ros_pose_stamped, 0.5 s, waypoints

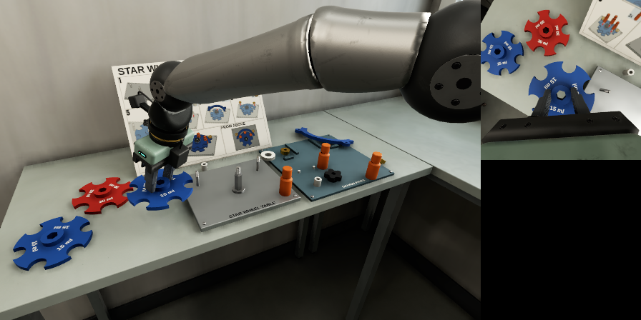R 788 163 85, 33 7 -94, 20 -98 0, 39. Base. Camera 336 399 422, 58 -63 -51, -73 -68 0
pose: {position: {x: 0.7884, y: 0.1632, z: 0.0854}, orientation: {x: -0.980, y: -0.099, z: -0.173, w: 0.020}}
gripper: {position: 0.0391}
base: {forward: 0.0000, left: 0.0000, turn_left: 0.000}

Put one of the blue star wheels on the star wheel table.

pose: {position: {x: 0.7198, y: 0.0043, z: 0.1172}, orientation: {x: -0.985, y: 0.011, z: -0.171, w: 0.001}}
gripper: {position: 0.0291}
base: {forward: -0.0001, left: 0.0001, turn_left: 0.000}
